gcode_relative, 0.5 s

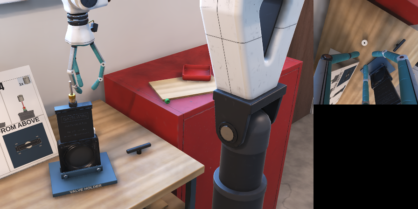R 567 43 203, 0 1 -100, -99 12 0, 40, tips 0 -27 200, 23 13 199, -23 13 199. Camera -363 602 691, 65 -61 -46, -69 -73 -1

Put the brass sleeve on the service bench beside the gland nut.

G91 G1 X-47.3 Y43.9 Z103.1 A-0.2 B0.1 C5.3 S39.9
